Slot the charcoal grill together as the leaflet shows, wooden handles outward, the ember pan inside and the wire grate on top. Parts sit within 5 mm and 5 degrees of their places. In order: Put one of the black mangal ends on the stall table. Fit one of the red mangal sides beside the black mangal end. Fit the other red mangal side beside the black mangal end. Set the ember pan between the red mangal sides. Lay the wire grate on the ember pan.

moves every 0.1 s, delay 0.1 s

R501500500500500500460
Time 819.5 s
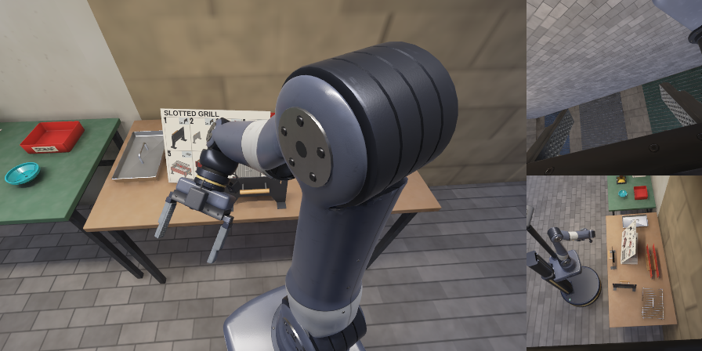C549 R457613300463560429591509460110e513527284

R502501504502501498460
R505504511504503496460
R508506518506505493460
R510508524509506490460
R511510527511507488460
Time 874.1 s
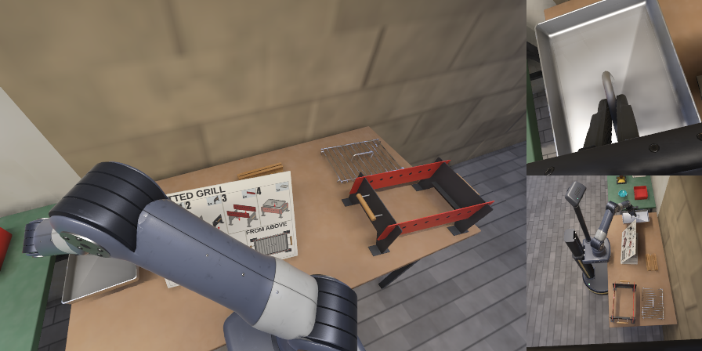C549 R376662335483587547594500534010e452561289

R498447498500502500500
R499446498500502500500
R500444498501503501500
R503443497501504501500
R509444498501505500500
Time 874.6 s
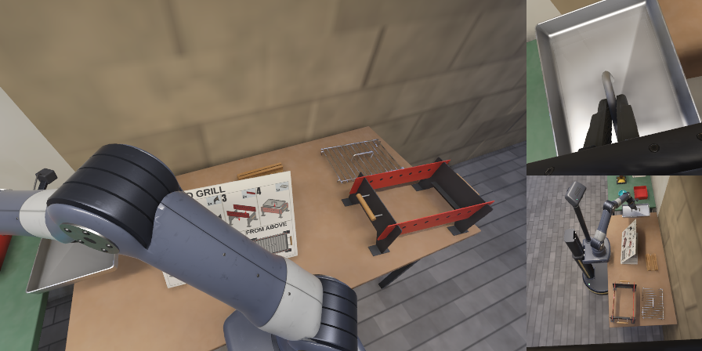C549 R375635333485587548595500530010e460552286

R516446499501506500500
R526452500500509501500
R536457502500511501500
R545466503500513500500
R551475504501514500500
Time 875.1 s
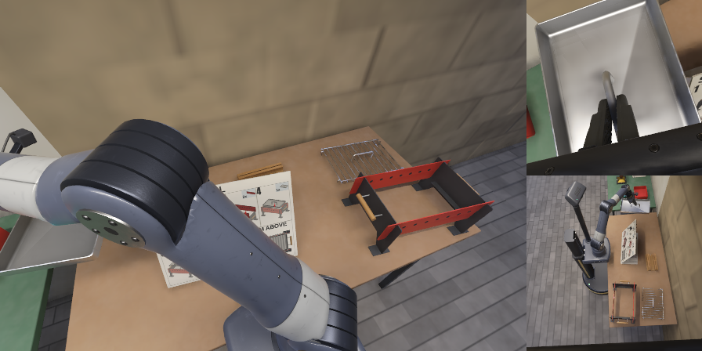C549 R386608333492587549599500516010e472542283

R554484504501514500500
R558490505500515500500
R557495505500515500500
R557497505500515500500
R558498504500515500500
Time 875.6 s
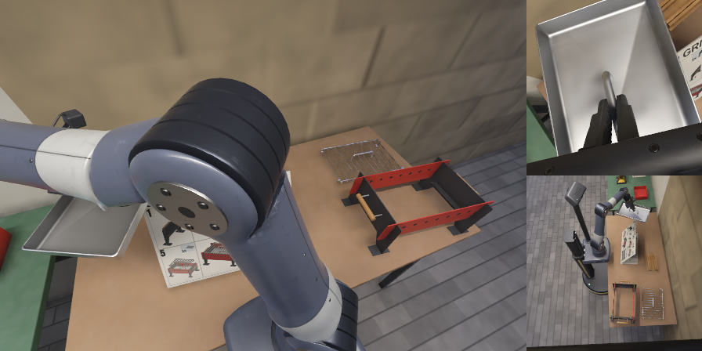C549 R415601335505587550599501488010e490532281

R558498504500515500500
R557498504500515500500
R557498504500515500500
R558498504500515500500
R557498504500515500500
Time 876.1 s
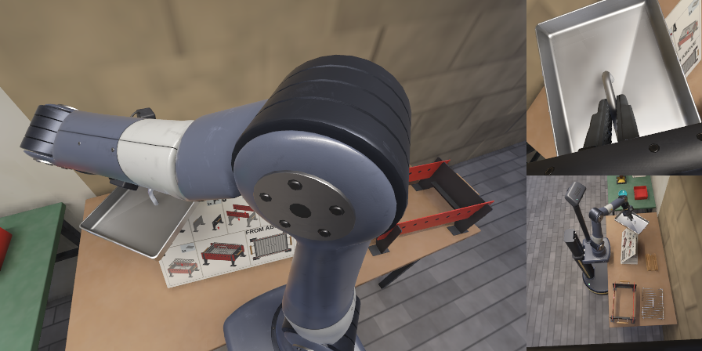C549 R446601338519587546592501461010e509527277

R558498504500515499500
R557498504500515499500
R556498504500514500500
R557498504500515500500
R557497503500515500500
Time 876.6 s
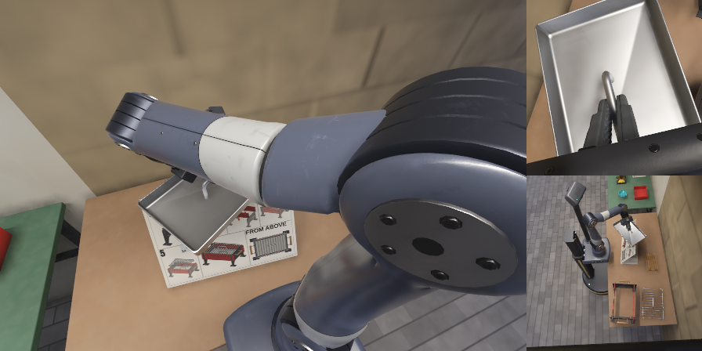C549 R473601339530587540579501439010e524525269

R556498504500515500500
R555498504500515499500
R557498504500515499500
R557498504500515499500
R556498504500515500500
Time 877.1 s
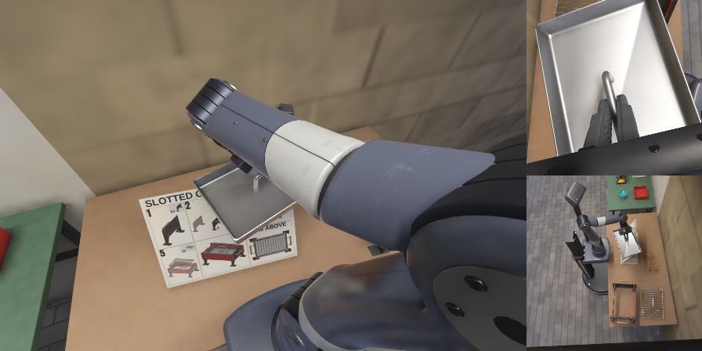C549 R503600341539587529559501419010e530527259

R555498504500515500500
R556500504500515499500
R555503503500514499500
R555506504500514499500
R554509504500515499500
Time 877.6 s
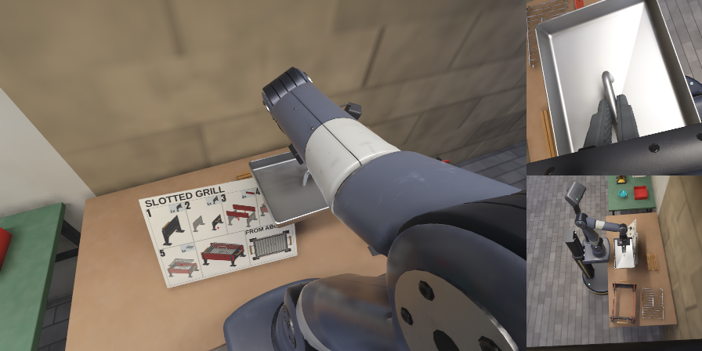C549 R537601343546588516531501405010e525527254

R553512504500515499500
R552516503500514499500
R550520503500513500500
R547524503500513500500
R545528502500513500500
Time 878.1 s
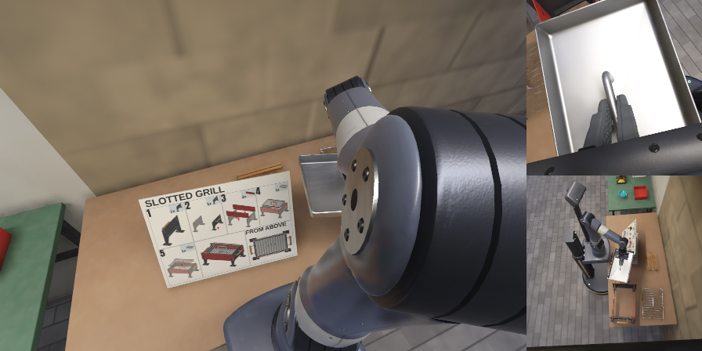C549 R565610344548587503504501400010e521526267

R542533502500512499500
R540536502500511499500
R533536502500509500500
R527534501500508500500
R519527501500506500500
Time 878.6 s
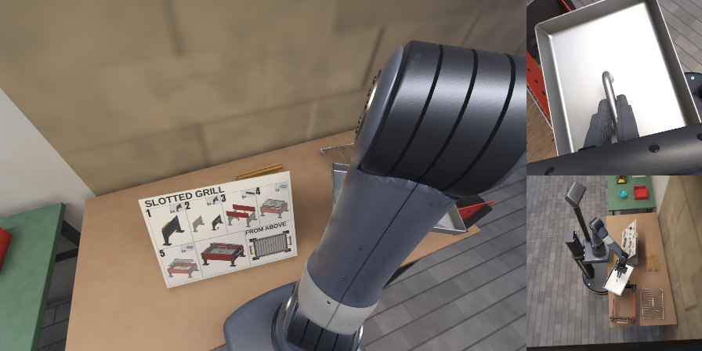C549 R587628345548587492482501402010e529528288

R513520501499503500500
R507510500500501500500
hold
R499498499500500500500
R499498500
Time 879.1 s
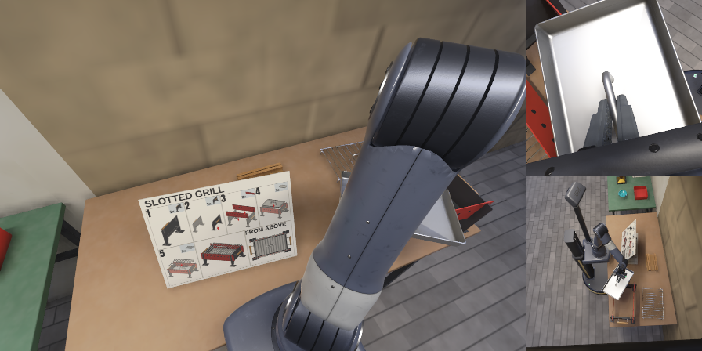C549 R594637345548587489476501403010e535530296

R501498502
R510499508500496500500
R522499515500492500500
R533498522500488500500
R539498527500486499500
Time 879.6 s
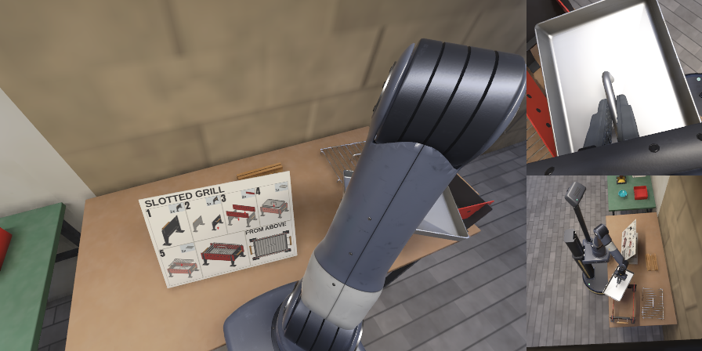C549 R599638349548587492482500402010e538531299

R543498530500484499500
R545498531500484500500
R544498530501484500500
R539501527501485499500
R528506519500490499500
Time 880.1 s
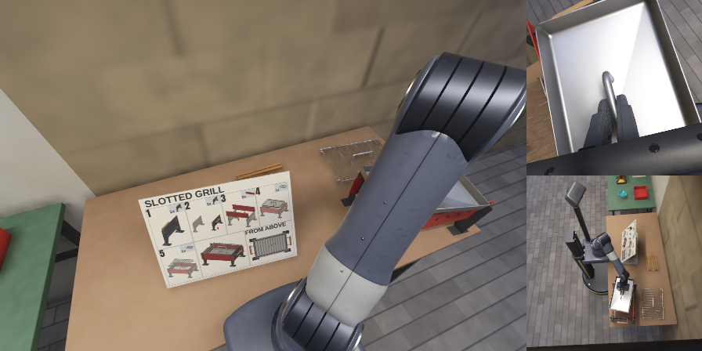C549 R622638364548588506512500401010e550538307

R516512512500494499500
R505513505
R500512501
R498514499
R498516499
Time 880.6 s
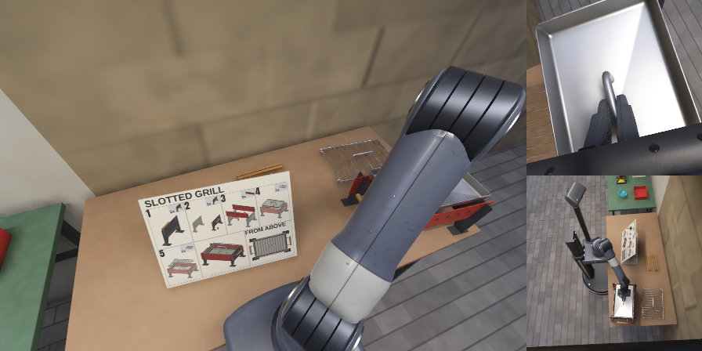C549 R631645370548587511522500403010e557544312

R498520499
R499523499
R499521499
R499518499
R498514499
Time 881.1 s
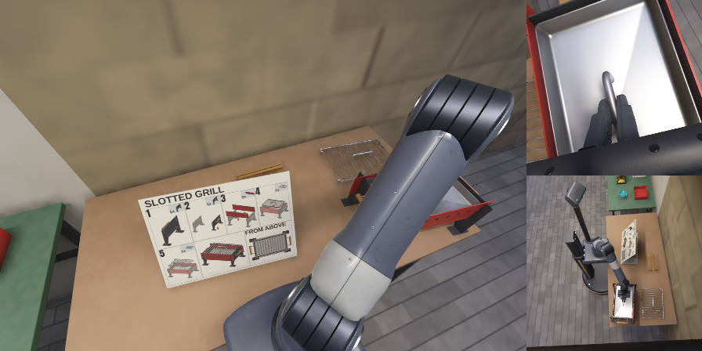C549 R631657370548587511522500403010e561549317

R498512499
R498510499
R499510499
R499509499
R499508499
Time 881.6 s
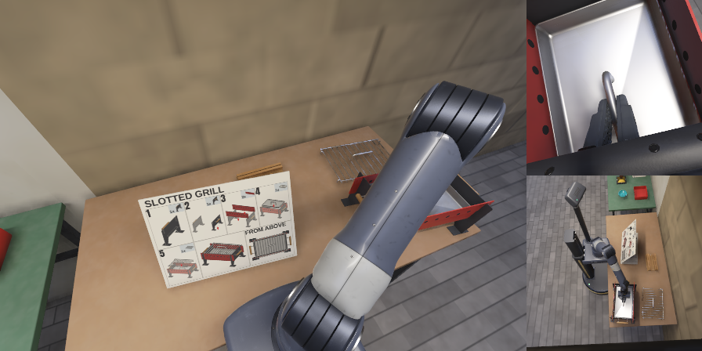C549 R631665370548587511522500403010e564553320

R499504499
hold
hold
R499502499500500501516
R499501499
R499500499
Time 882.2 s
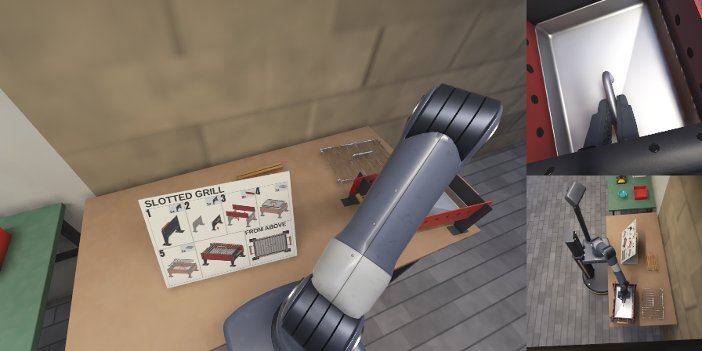C549 R631667371548587512522500403010e565554321

hold
hold
hold
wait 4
R498500499
hold
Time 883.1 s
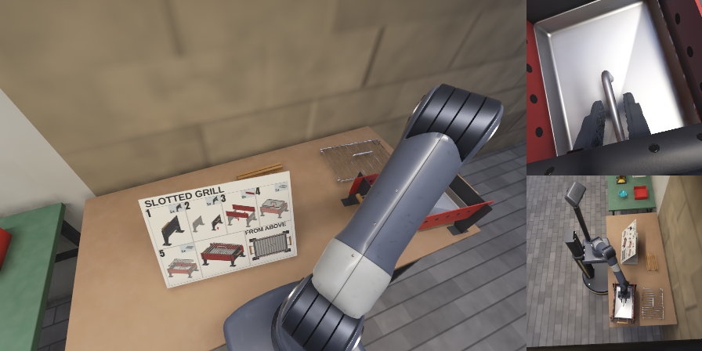C549 R631667370548587511522501403026e565554321

hold
R499499499
hold
R498497499500500500525
R494488499
R488478501
R483470511502499501500
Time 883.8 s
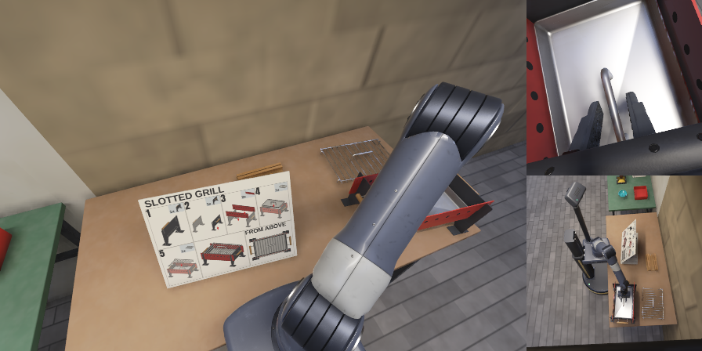C549 R629665370548587511522501403036e563552320

R481466523503499502500
R482466534504500502500
R483468542505500503500
R482473546506499504500
R481481548507499504500
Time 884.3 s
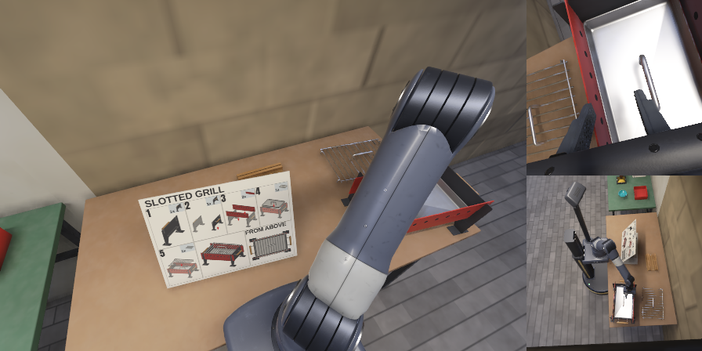C549 R621650382545588516523506403051e555547319

R481492551507499504500
R481504550507500504500
R481517547507500504500
R482526545507499504500
R484532542506499503500
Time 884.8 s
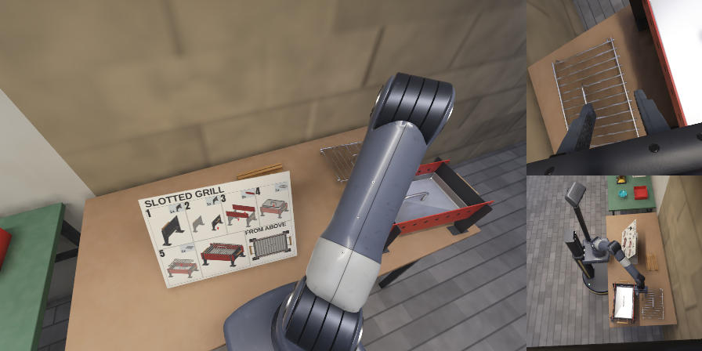C549 R610646411538588528523521405051e553554329

R485535539506499503500
R488535535505499503500
R493532529504499502500
R498527522503499501500
R502519513502500500500
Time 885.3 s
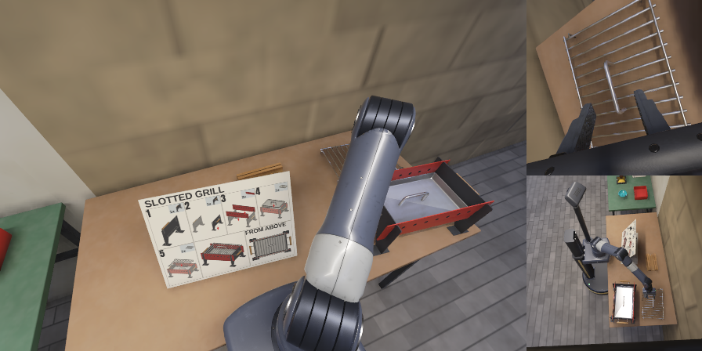C549 R603665432532587537523530408051e554572343

R502510505
R500502500501500500500
R500499499
hold
R501501499500500500480
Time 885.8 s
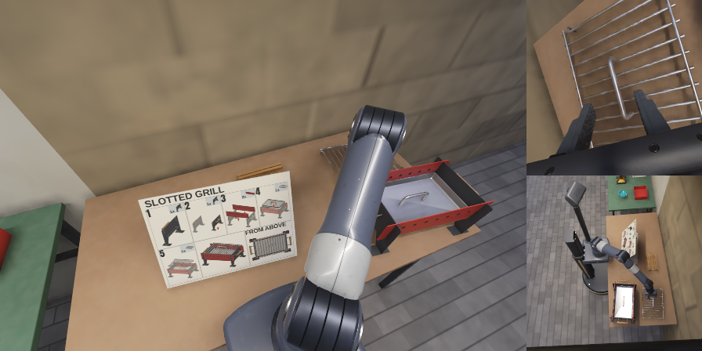C549 R604670436532587538523532408051e555578346

R504507501
R507514504
R509520506500501500500
R509522507
R507519507
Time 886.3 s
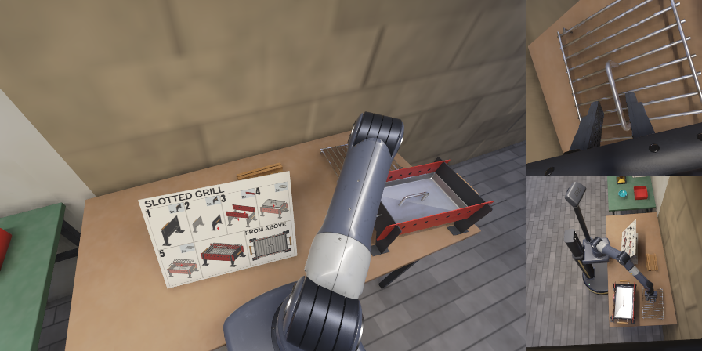C549 R606676438532587538522532408031e556585348

R505514506
R503506503
R501501500
hold
hold
